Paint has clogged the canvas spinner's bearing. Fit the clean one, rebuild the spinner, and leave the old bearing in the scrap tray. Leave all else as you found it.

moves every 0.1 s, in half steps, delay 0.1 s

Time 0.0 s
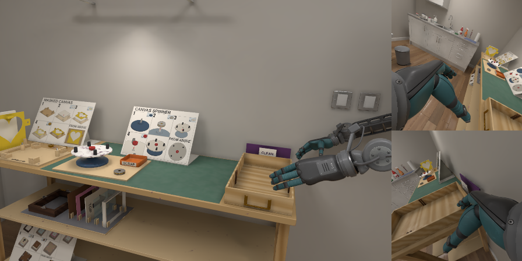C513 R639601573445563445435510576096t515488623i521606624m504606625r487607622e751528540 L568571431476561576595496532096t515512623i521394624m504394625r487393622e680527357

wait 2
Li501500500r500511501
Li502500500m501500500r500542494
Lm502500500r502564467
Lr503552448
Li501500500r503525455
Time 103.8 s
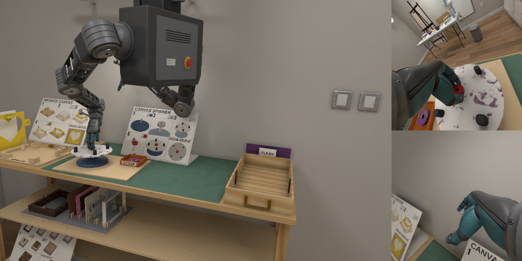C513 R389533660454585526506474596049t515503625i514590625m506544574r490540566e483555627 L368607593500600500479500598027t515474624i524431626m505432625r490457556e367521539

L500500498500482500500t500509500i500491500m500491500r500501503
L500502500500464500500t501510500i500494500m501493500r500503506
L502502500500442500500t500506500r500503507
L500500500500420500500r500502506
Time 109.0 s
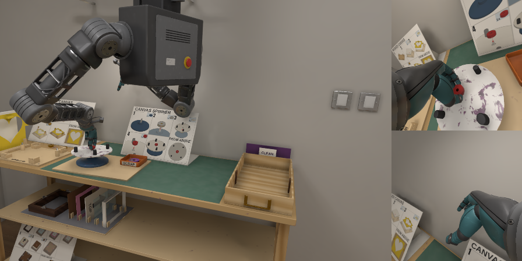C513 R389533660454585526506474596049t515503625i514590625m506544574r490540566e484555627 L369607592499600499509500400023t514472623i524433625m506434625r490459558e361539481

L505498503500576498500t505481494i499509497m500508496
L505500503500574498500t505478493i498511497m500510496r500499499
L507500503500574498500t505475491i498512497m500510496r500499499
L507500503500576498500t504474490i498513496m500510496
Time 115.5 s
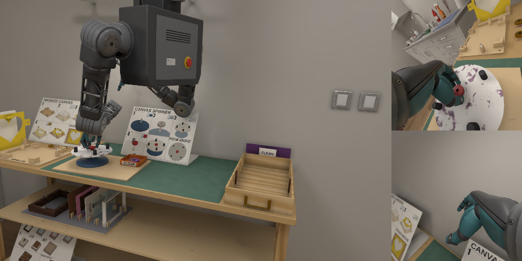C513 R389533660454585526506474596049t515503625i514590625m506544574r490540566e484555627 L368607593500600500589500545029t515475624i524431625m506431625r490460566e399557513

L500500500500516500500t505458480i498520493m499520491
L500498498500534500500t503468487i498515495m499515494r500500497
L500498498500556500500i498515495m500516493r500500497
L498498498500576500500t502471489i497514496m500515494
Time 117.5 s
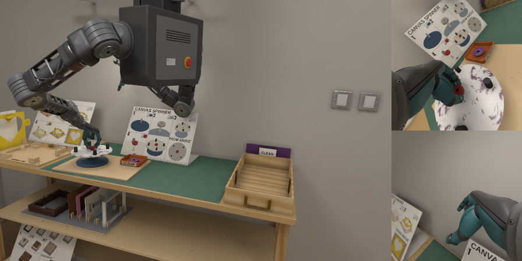C513 R389533660454585526506474596049t515503625i514590625m506544574r490540566e484555627 L368607592500600500425500434023t516472624i524435625m507434625r490457555e351527494

L500502502500606500500t500481495i498508498m499509497
L500504502500612500500
L500504502498614500500e536480617
L502502502498612500500t500483495i499508498
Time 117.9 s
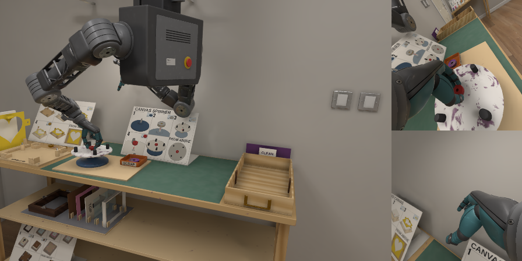C513 R389533660454585526506474596049t515503625i514590625m506544574r490540566e484555627 L368607592500600501400500506023t516472624i523435625m506434625r490457555e355526513

L502502502498612500500t500484495
L502502502498612502500i499508498m500508497e546478585
L502502502498610502500i499507498
L502502502498602500500e534498536
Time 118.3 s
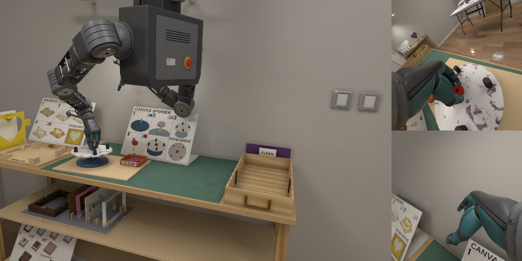C513 R389533660454585526506474596049t515503625i514590625m506544574r490540566e484555627 L368607592500600501436500577023t516473624i524435625m506434625r490457555e363521534

L502500502498584500500t499484495
L504500499498548502500t499483495i499508498m500509497
L504500499500518502500t499482495
hold
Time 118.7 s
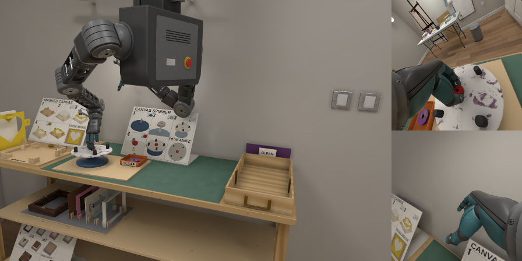C513 R389533660454585526506474596049t515503625i514590625m506544574r490540566e483555627 L368607593500600500480500598023t515473624i524435625m506434625r490457555e367521539

hold
L502502500500498500500t500487497i499505499m500506498
L502502500500496500500t500496499i500501499m500502499
L502500500500496500500t500501500i500499500m500499500
L502500502500492500500t500503500i500496500m500497500
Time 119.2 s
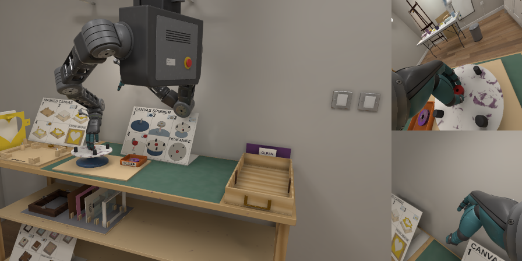C513 R389533660454585526506474596049t515503625i514590625m506544574r490540566e483555627 L368607593500600500479500598024t515474624i524435625m506434625r490457555e367521539

L502502500500478500500t500505500i500494500m500495500
L502502500500460500500t500509500i500490500m500490500r500502505
L498502498500434500500t500507500m500493500r500501505
L498500500500414500500t500504500i500496500r500501505
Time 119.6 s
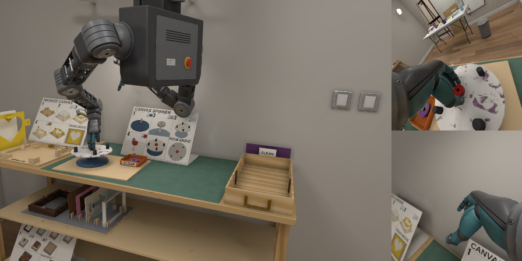C513 R389533660454585526506474596049t515503625i514590625m506544574r490540566e483555627 L369607593500600500458500591039t515481624i524426625m506426625r490458558e367523537

L498502498500400500500r500501505
L500502498500394500500r500501505e463520430
L500500498500390498500r500501504
L498498500502388498500t500499500
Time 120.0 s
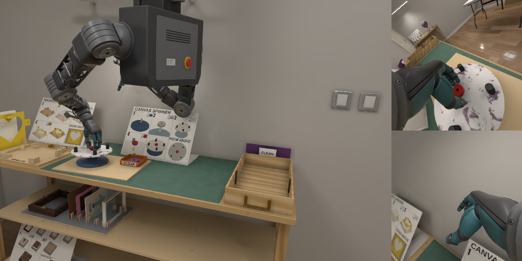C513 R389533660454585526506474596049t515503625i514590625m506544574r490540566e484555627 L368608592499600500412500547044t515483624i524424625m506424625r490459563e362526528

L500500498502388500500r500501501e471526386
L500500498502390500500
L500498500502392500500
L502498500502394500500
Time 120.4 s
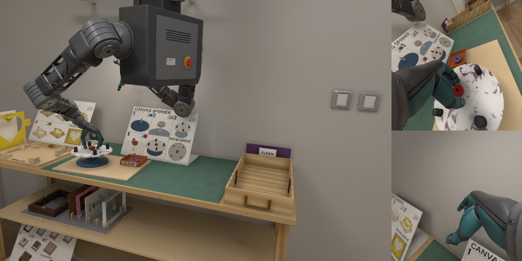C513 R389533660454585526506474596049t515503625i514590625m506544574r490540566e484554627 L368607592500600499409499458043t515482624i524424625m506424625r490460566e356532499

L504496501502404500500
L504498501502414500500
L502498502502420500500
L504498499502420500500
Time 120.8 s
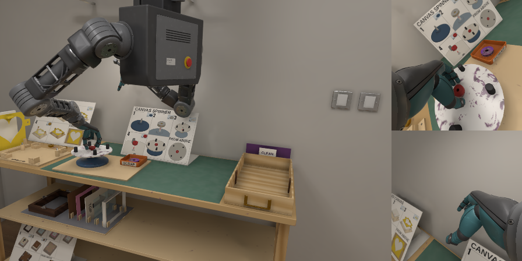C513 R389533660454585526506474596049t515503625i514590625m506544574r490540566e484554627 L368607592500600499451499413043t515482624i524424625m506424625r490460566e356534487

L504498501502420500500e544544465
L502500502500418502500
L502500502500410502500
L500498502500400502500
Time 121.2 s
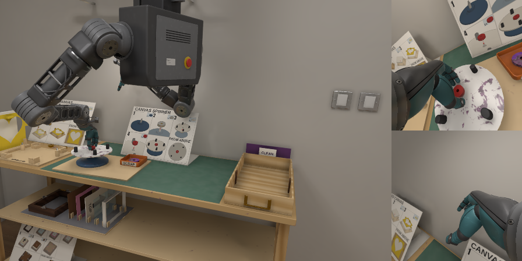C513 R389533660454585526506474596049t515503625i514590625m506544574r490540566e484555627 L369607592501600499508499400043t515482624i524424625m506424625r490460566e364542480

L500500502500392500500
L500500502500388500500e598558550
L500500500498388502500
L500502500498388502500
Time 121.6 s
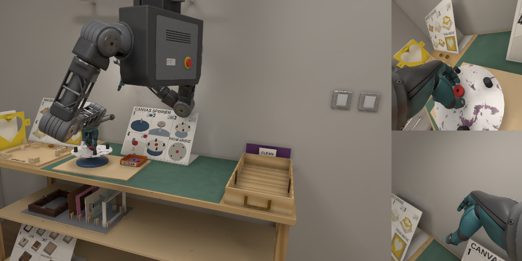C513 R389533660454585526506474596049t515503625i514590625m506544574r490540566e483555627 L369607593502600500575499434043t515482624i524424625m506424625r490460566e384555484

L502502502498388500500e583518599
L504502501498390500500
L502502502496400501500e534488597
L504502501496418501500e494478579
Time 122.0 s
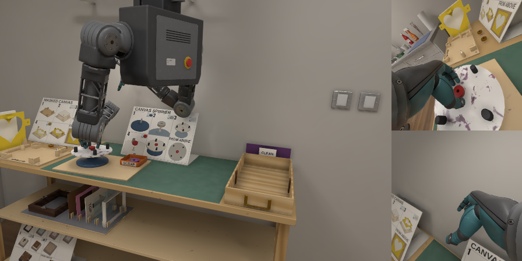C513 R389533660454585526506474596049t515503625i514590625m506544574r490540566e483555627 L368607593501600501599499510043t515482624i524424625m506424625r490460566e402560503

L500498500498452500500
hold
hold
hold
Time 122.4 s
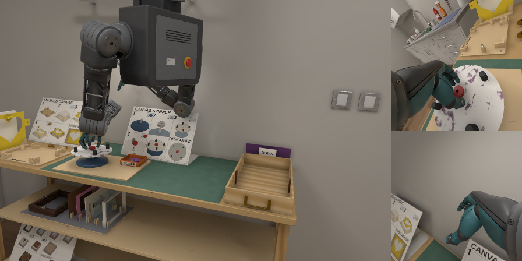C513 R389533660454585526506474596049t515503625i514590625m506544574r490540566e484555627 L368607593500600501588500547043t515482624i524424625m506424625r490460566e402557514

L500500502498502500500t500493500i500506500m500507500e488498500
L502500500498504500500t500496500i500501500m500502500e481496498
L500498498500504500500t501482496i499508499m500508498r500500498e481496496
L500498500500504500500t500496500i500504500m500504500r500500501e485496495
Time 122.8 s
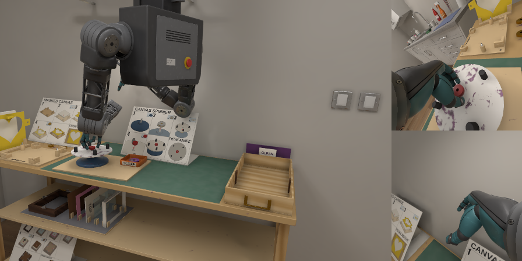C513 R389533660454585526506474596049t515503625i514590625m506544574r490540566e484555627 L369607593500600500589500546035t515478624i524428625m506428625r490460566e400557514

L500500500500504500500r500500501e489498496
L498500500500508500500i500499501m500499501
L500500500500522500500t501482495i499507499m500507498r500500498
L500500500500540500500t503467486i498515495m499515493r500500497
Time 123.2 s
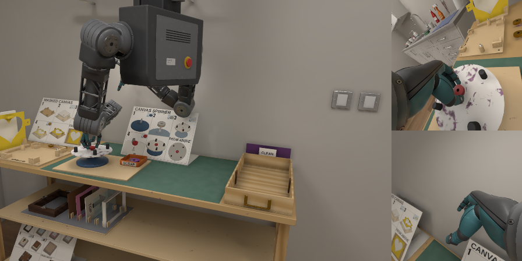C513 R389533660454585526506474596049t515503625i514590625m506544574r490540566e484554627 L369607593500600500591500542028t515474624i524431625m506431625r490460566e397556512

L500500498500564500500t505460481i498521493m499520491
L498498498500586500500t503465484i498518494m499519492r500500497
L498496498500600500500t502467485m500518493r500500497
L498496500500608500500t501469487i497515495m500516494
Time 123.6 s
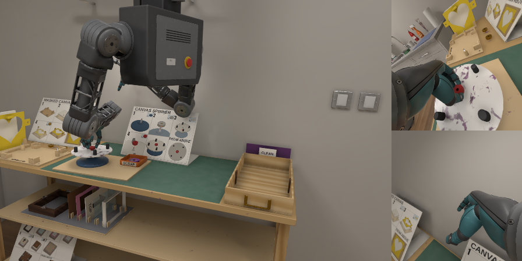C513 R389533660454585526506474596049t515503625i514590625m506544574r490540566e484555627 L369607593500600499600500490021t517470623i524434625m506433624r490460562e387556496

L498496500500612500500t500474489i498512496m500513495r500500497
L498496502502612498500t500477492i498510497m499511496
L498498502502612498500t499480494i499509498m499510497r500499497e410438449
L500498502502612498500t499482494i499508498
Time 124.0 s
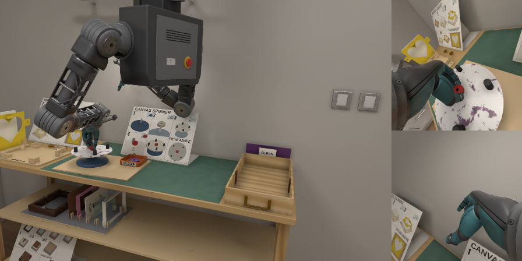C513 R389533660454585526506474596049t515503625i514590625m506544574r490540566e484555627 L369607592500600499569499427022t516470624i523434625m506433625r490460559e375550484

L500498502502602498500t499483494i500507498m500509497r500499498
L500498502502590498500t500484495i499506498m500508497r500499498
L500498502502582498500t500485496i499505499
L498500502502576498500t500482495i499506499m500509497r500499499
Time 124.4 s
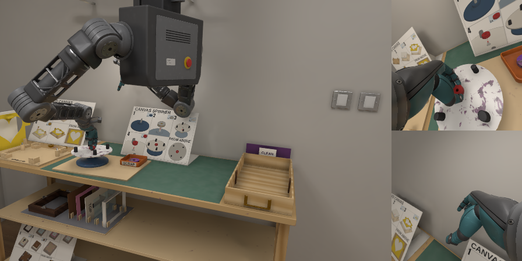C513 R389533660454585526506474596049t515503625i514590625m506544574r490540566e484555627 L369607592500600499493499400023t515471624i523434625m506433625r490458556e355532483

L498500502502572498500t501480494i499507499r499499499
L498500502500572500500t500481494i499507498
L498502502500578500500t500482494
L499502504500582498500t499483495i499506498
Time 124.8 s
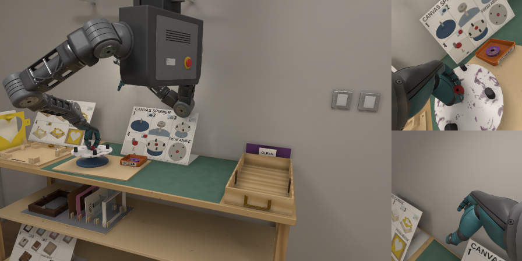C513 R389533660454585526506474596049t515503625i514590625m506544574r490540566e484555627 L368607592499600499443499418022t516471624i523434625m505433625r489457555e350526492

L501502504500588498500t499484495m501508497
L501504504500600500500t499483494i499507498
L501504504500610500500t499482494m500509497
L502504502498612500500t499481494e530482618
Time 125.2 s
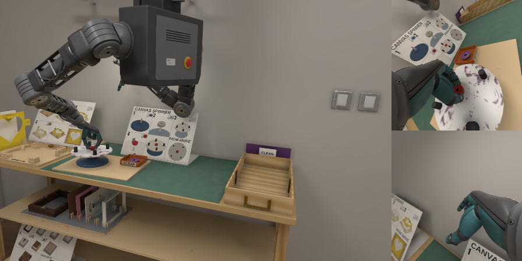C513 R389533660454585526506474596049t515503625i514590625m506544574r490540566e483555627 L368607592500600500404500474023t516471624i523434625m506433625r489457555e354526510

L502504502498612500500t499479493i499509498m500510497
L502504502498612500500t499478492m500511496
L504502501498612500500
L504502501498612502500
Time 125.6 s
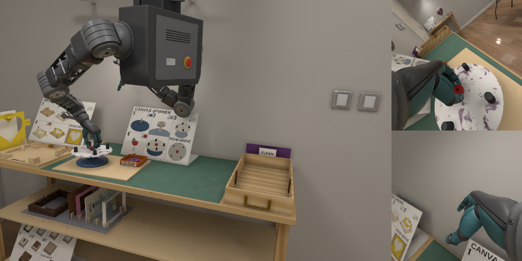C513 R389533660454585526506474596049t515503625i514590625m506544574r490540566e484555627 L368607592501600501410500544022t516471624i524434625m506433625r489457555e360523527

L504502499498608502500
L504502499498598502500t498480493m500510496e527498531
L504500499498570502500
L504500499498532502500t498482494i499507498m500509497
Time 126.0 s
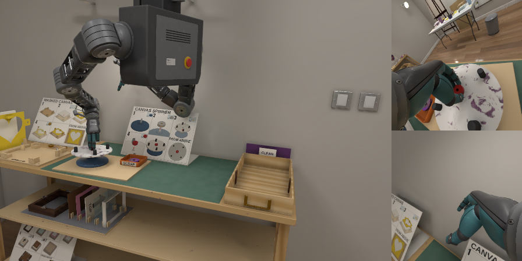C513 R389533660454585526506474596049t515503625i514590625m506544574r490540566e484555627 L368607593501600501467500594022t516471624i524434625m506433625r489457555e367521539

hold
L504502499498502500500t499483494i499506498
Lt499483495
Lm500508497
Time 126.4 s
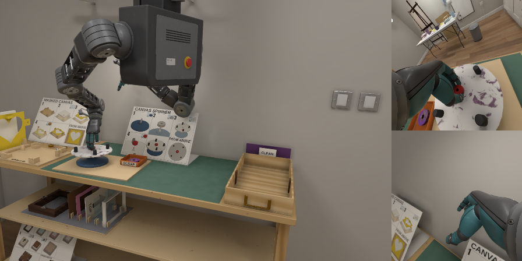C513 R389533660454585526506474596049t515503625i514590625m506544574r490540566e484554627 L368607593501600500480500598023t515471624i524434625m506433625r489457555e368521539

Lt499491498i499503500m500504499
L502500500500496502500t500499500i500500501m500501500
Lt500502500i500498500m500498500
L502502500500496500500t500504500i500496500m500496500
L502502500500486500500t500509500i500491500m500491500r500501503
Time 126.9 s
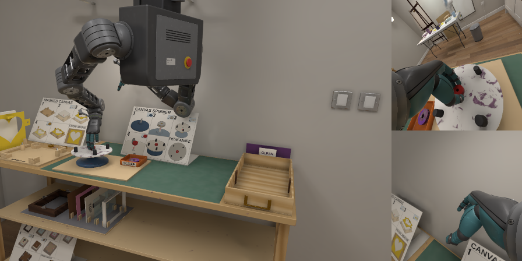C513 R389533660454585526506474596049t515503625i514590625m506544574r490540566e484554627 L368607593500600500479500598025t516473624i524433626m506432625r489457555e368521539

L502502500500468500500t499509500i500491500r501502506
L498502498500446500500t500506500i500495500m500496500r501503507
L498500498500424500500r501502506
L498500498500408500500r500500505
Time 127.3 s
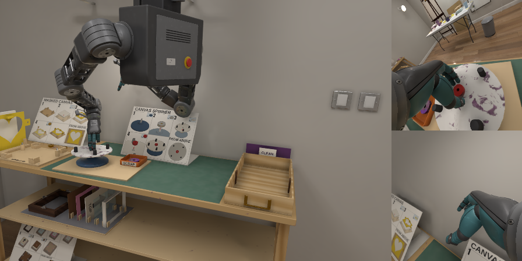C513 R389533660454585526506474596049t515503625i514590625m506544574r490540566e484554627 L368607593500600500451500587043t515482624i524424625m507424625r490460562e367523536

L500502498500396500500e463518440
L500502500500390500500
L498500500500390500500r500500501
L500498498502390500500
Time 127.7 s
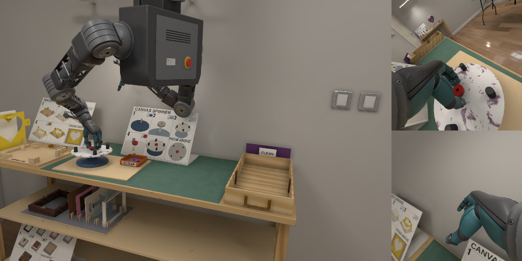C513 R389533660454585526506474596049t515503625i514590625m506544574r490540566e484555627 L368608593499600499407500538043t515482624i524424625m507424625r490460565e361526526

L500498498502388500500e472524381
L500498498502390500500
L502498500502392500500
L504498499504398499500
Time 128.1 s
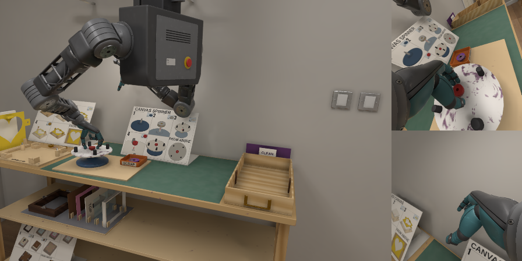C513 R389533660454585526506474596049t515503625i514590625m506544574r490540566e484555627 L368607592500600498414499449043t515482624i524424625m507424625r490460566e355532497

L504498499504410499500
L502498502502418502500
L502498502500420502500
L504498501502420500500e535536460
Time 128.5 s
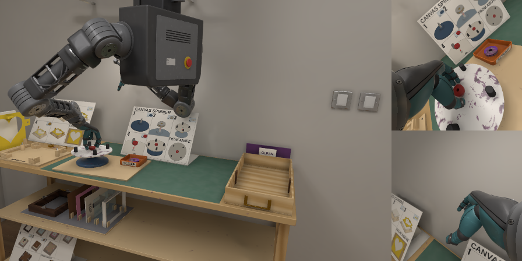C513 R389533660454585526506474596049t515503625i514590625m506544574r490540566e484555627 L368607592500600499457499410043t515482624i524424625m507424625r490460566e356534486

L504500501502420500500
L504500501502414500500
L500498502500404502500
L500500500500396502500
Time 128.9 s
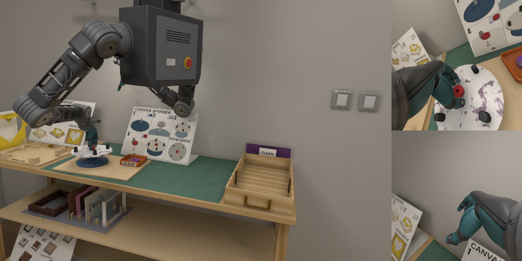C513 R389533660454585526506474596049t515503625i514590625m506544574r490540566e483555627 L369607593501600499516499401043t515482624i524424625m507424625r490460566e366543480

L500500502500390502500
L500500500500388502500e596552560
L502500500498388500500
L500502500498388500500
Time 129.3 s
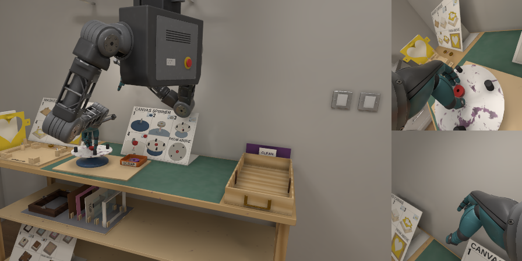C513 R389533660454585526506474596049t515503625i514590625m506544574r490540566e483555627 L369607593501600501582500442043t515482624i524424625m507424625r490460566e386556486

L502504502498388500500e578512605
L504502501496394501500e554496603
L504500501496406501500e513482593
L502500500498434500500e490480563
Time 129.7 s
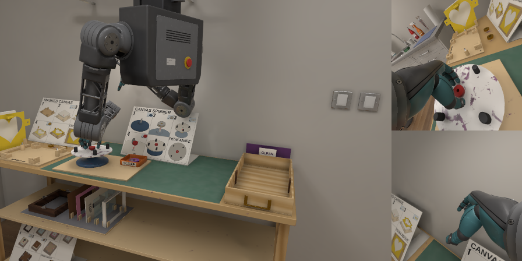C513 R389533660454585526506474596049t515503625i514590625m506544574r490540566e484555627 L368607593501600501598499520043t515482624i524424625m507424625r490460566e402559506

L500500500498470500500
hold
hold
Lt500499500i500501500m500501500
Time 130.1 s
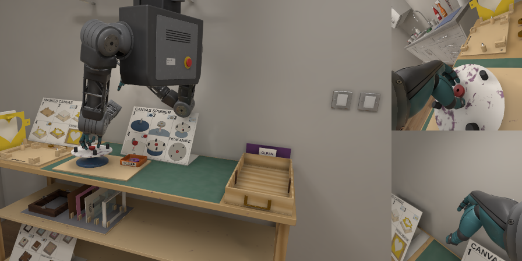C513 R389533660454585526506474596049t515503625i514590625m506544574r490540566e484554627 L369607593500600500588500548043t515482624i524424625m507424625r490460566e401557514

L500500500500502500500t500489500i500511500m500511500e489500498
L500500500500504500500t500489499i499505499m500505499r500500499e483498495
L498500500500506500500t500497500i500504500m500503500r500500501e483498495
L500500500500506500500t500501500i500504500m500504500r500500501e485498495
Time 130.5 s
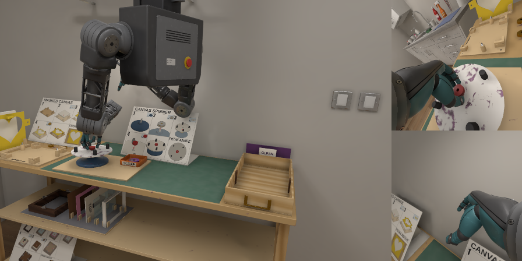C513 R389533660454585526506474596049t515503625i514590625m506544574r490540566e484555627 L369607593500600500589500546028t515475624i524432625m507431625r490460566e399557513

Lt501486496i499509498m499509498r500500499e489498496
L500500500500506500500t503468489i498517495m499516494r500500497
L502500502500522500500t505459481i497521492m499519491
L500498500500542500500t504463483i497519493m500516492r500500497
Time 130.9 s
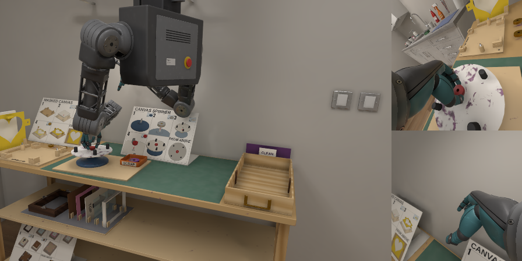C513 R389533660454585526506474596049t515503625i514590625m506544574r490540566e484555627 L369607593500600500590500543023t515473623i524434625m506435624r490460565e396556512

L500498500500566500500t504465485i497520493m500517493r500500497
L500498500500584500500t503468487i497519494m499516494
L500498500500598500500t503473490i498515496m499514495r500500497
L500496502500608500500t503478493i498512497m499511496
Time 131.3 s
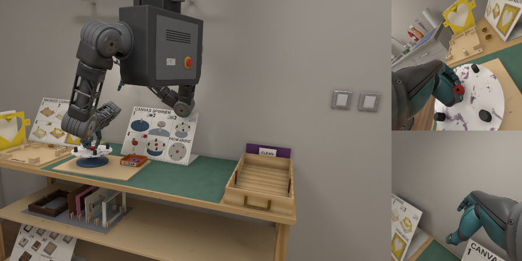C513 R389533660454585526506474596049t515503625i514590625m506544574r490540566e484555627 L369607593500600499600500499022t515471624i524434625m506434625r490460561e389557501

L500496500500612498500t502483495i499510497m501508497r500499497
L500498500500612498500t502488497i499508498m501506498r500499497
L502498502502612498500t500491498i499507498m500505498e412436450
L502498502502610498500t500492498i499506498m500504498r500499498
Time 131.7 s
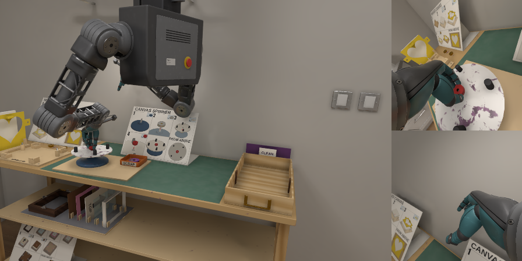C513 R389533660454585526506474596049t515503625i514590625m506544574r490540566e484555627 L369607592499600499560499420024t515472624i524433625m506434625r490459557e369546482

L502498500502598498500t501491498i499507498
L502498500500588498500t502488497i499508498m500506498r500498499
L502498500499582496500t502483495i499511497m500509497
L500498500499574496500t503482494m500510496
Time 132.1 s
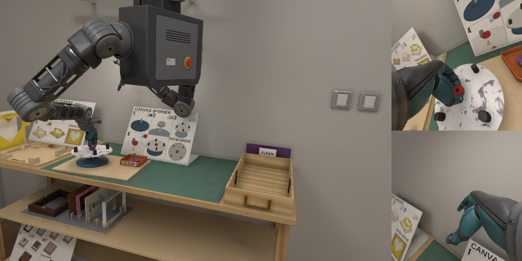C513 R389533660454585526506474596049t515503625i514590625m506544574r490540566e484555627 L369607592499600499501499400024t514473624i523433625m506433625r490458556e357535482

L500500500500570498500
L500500500500570500500t503482495m500509497
L500500500500576500500t502483495m500508497
L500500500500580498500
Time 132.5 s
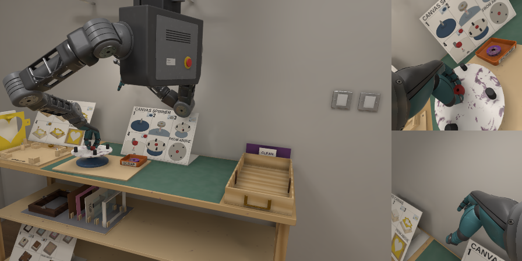C513 R389533660454585526506474596049t515503625i514590625m506544574r490540566e484555627 L368608592499600499449499414023t515472624i524434625m506435625r490457556e350526490

L500500500500588498500
L500502500500600500500
L500502500500608500500
L500502500498612500500e529484614
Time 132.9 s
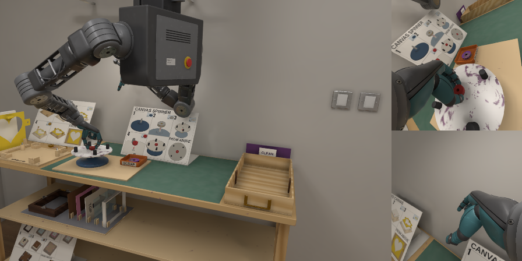C513 R389533660454585526506474596049t515503625i514590625m506544574r490540566e484555627 L368608593500600500404500472023t515472624i524434625m506435625r490457556e354526510

L500502500498612500500
L500502500498612502500
L500502500500612502500e547478590
L500502500500612502500
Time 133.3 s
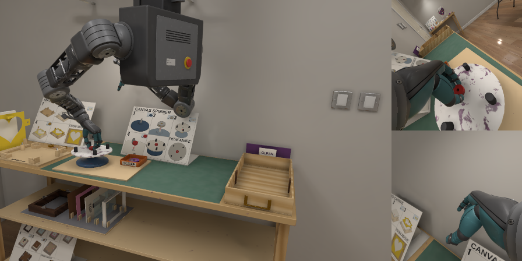C513 R389533660454585526506474596049t515503625i514590625m506544574r490540566e483555627 L368607593501600500409501542023t516472624i524434625m506435625r490457556e360523528

L500500500498606502500e541496549
L500500500498596502500
L500500500498574502500
L500500500500538502500e505502503
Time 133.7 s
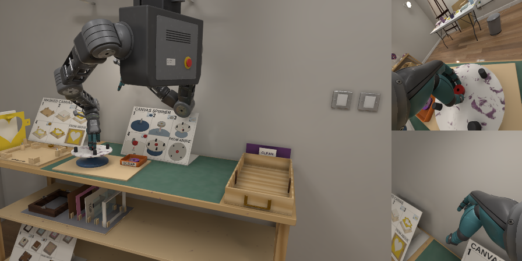C513 R389533660454585526506474596049t515503625i514590625m506544574r490540566e484555627 L368607593501600500464501593023t516472624i524434625m506435625r490457556e367521539

hold
hold
Lt500486496i498508498m500506498
L500500500500496500500t500495499i499503499m500502499
